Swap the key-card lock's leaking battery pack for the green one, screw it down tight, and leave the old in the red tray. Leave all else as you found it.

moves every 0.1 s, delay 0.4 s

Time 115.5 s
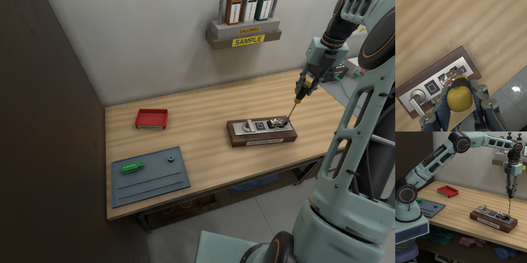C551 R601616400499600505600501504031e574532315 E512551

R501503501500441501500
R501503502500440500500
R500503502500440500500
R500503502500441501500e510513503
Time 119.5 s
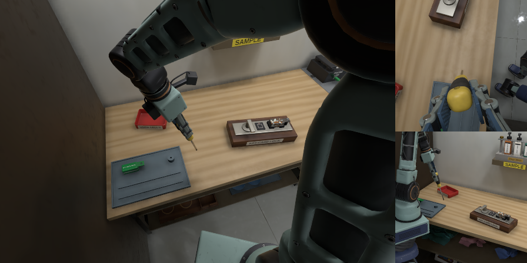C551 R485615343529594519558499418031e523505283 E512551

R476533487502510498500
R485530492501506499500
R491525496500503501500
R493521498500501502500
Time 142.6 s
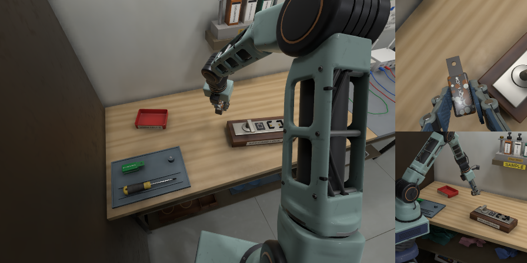C551 R518645407513590541596499471031e540526318 E512551

R444504506501474501500e500520516
R445505506500474501500e500523517
R444504506500474501500e499527519
R445504506501475500500e497531519
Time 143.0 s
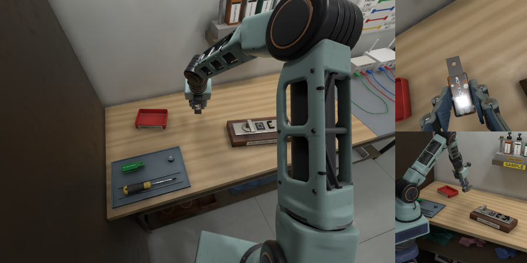C551 R494647409496591542599500510031e539532324 E512551

R445505506501474500500e494535519
R447508505501475501500
R450513505501477501500
R461520504501482501500
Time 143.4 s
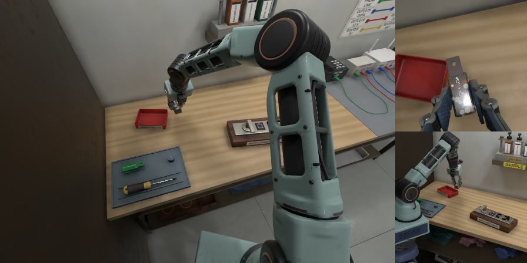C551 R469649411480591537588500548031e538544332 E512551

R474523502501488501500
R487520501501493501500
R495513501
R500506500
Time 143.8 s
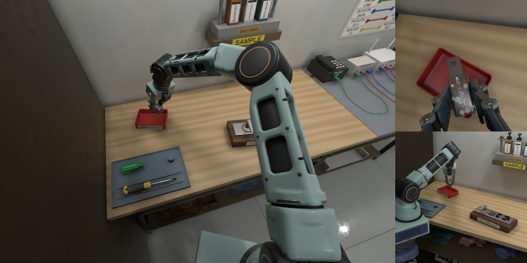C551 R448655413469591528567500574031e532561339 E512551

hold
hold
R500499500
R500500500
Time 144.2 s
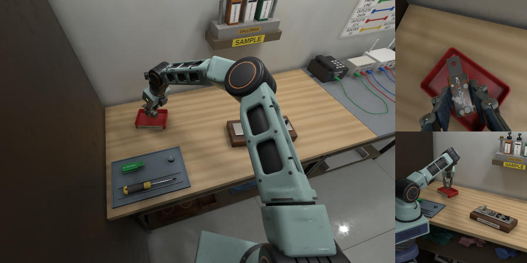C551 R445662413466590527563500578031e529567340 E512551

R500504499
R500510498
R500518498
R501523499
R501522500
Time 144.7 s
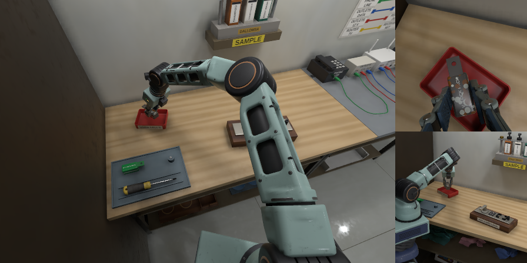C551 R445662413466590527563500578031e529567340 E512551

R500516500
R500509500e501507501
R501505500
hold
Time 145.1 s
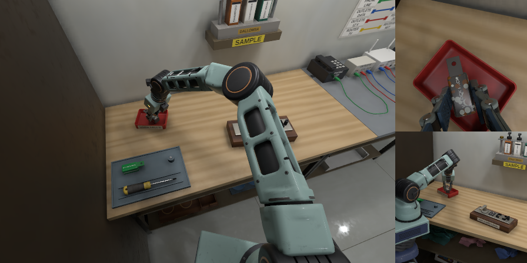C551 R445671413466590527563500578031e528572341 E512551

hold
hold
hold
R500500500500500500519
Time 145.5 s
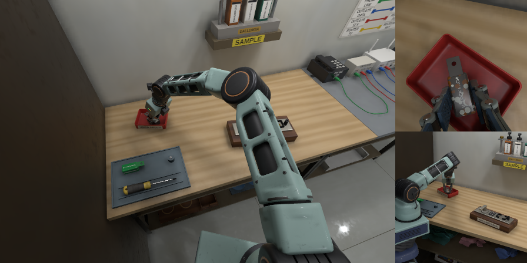C551 R445674413466590527563500578031e528574342 E512551

hold
R500499500
hold
hold
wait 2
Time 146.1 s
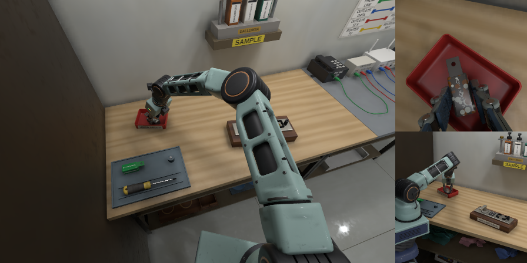C551 R445674413466590527563500578044e528574342 E512551

hold
R500497500
R499493500
R499486499500499500500
R499481496500498500503
R498475489500496499500
R496474480499492499504
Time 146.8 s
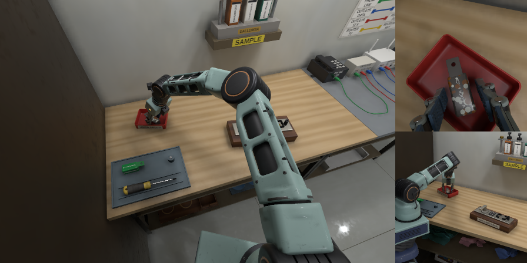C551 R445673413466590527563500578050e528573341 E512551

R493477469499487500500
R492484459500482500500e518485497
R489491451500479499500e517491498
R488496446499477499500
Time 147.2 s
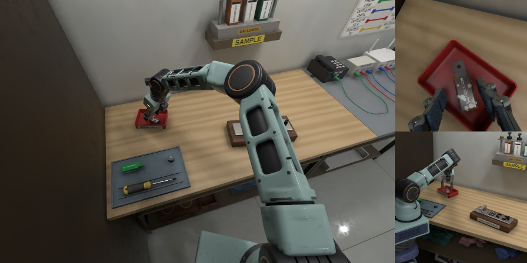C551 R444664409466590525559500581055e531565340 E512551

R488499445499477499500
R488500445499476499500
R487500443499476499500
R488501444499476499500e502504501
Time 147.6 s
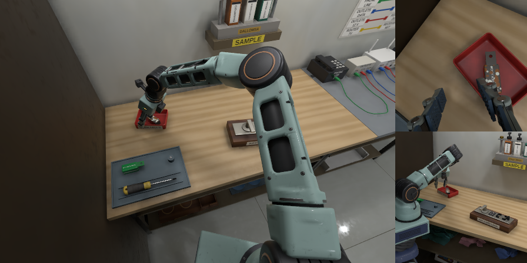C551 R441658394462591517539499592055e536561339 E512551

R489503448499478499500e500507502
R490506453499480499500e497509503
R492508464499484500500
R495510474499489500500
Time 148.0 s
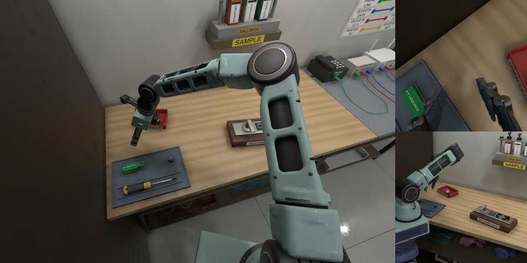C551 R436658366460592501500499600055e539559338 E512551

R497509486499494500500
R498507495
R500504499
hold
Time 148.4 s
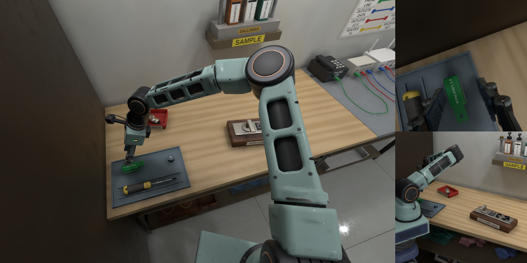C551 R432660348462592490473499596055e538562339 E512551

hold
hold
R500506501
R500512501500500500497
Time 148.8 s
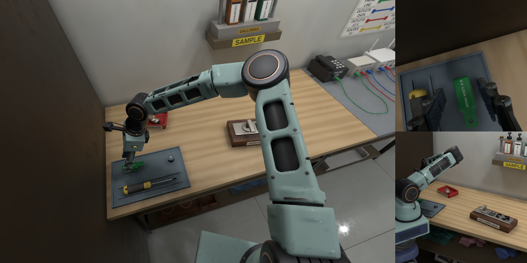C551 R432663346462592488470500595055e537563340 E512551

R500519501
R500522501500500500495
R500519500
R500513500
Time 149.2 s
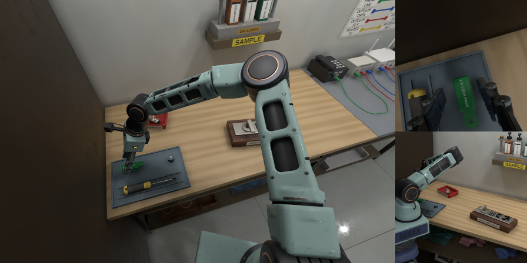C551 R432665346462592488470500595055e536564340 E512551

R500505500
hold
hold
R501500500500500500460
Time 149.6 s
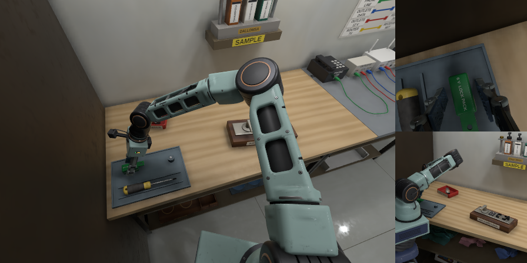C551 R432673346462592488470500595050e535569341 E512551

R500500500500500500460
R500500500500500500460
R500500500500500500461
hold
hold
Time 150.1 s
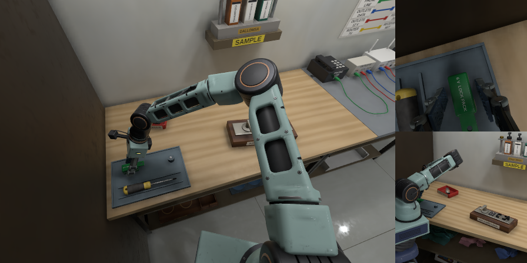C551 R432674346462592488470500595048e535569341 E512551

hold
hold
R500497500
R500492500
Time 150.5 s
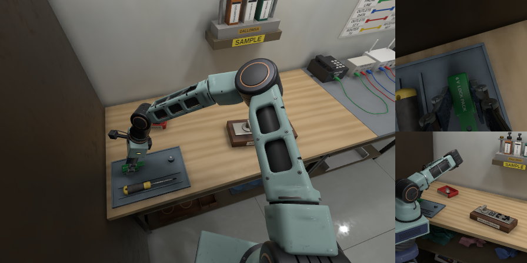C551 R432673346462592488470500595031e535569341 E512551

R502484501
R506478502e510490498
R514471505e519485496
R522467508500501500500e526482494
R532463510e535480491
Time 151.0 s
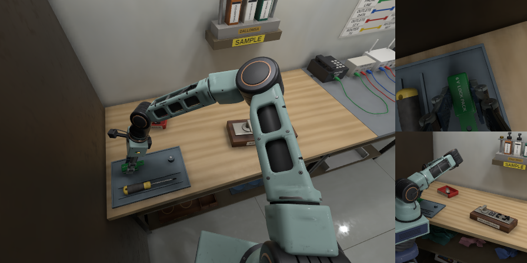C551 R432671346462592488470500595031e535568341 E512551

R539464512500501500500e540481489
R544469515e543486488
R548476516499501500500e543491487
R552484517499502500500e543495485
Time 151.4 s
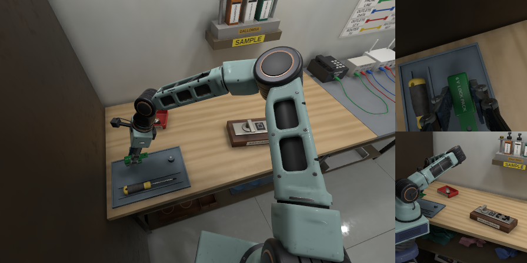C551 R441656349462592489471499596031e547558338 E512551

R554491517e542500485
R556496518500501499500e541503484
R555498518500502499500
R555499518
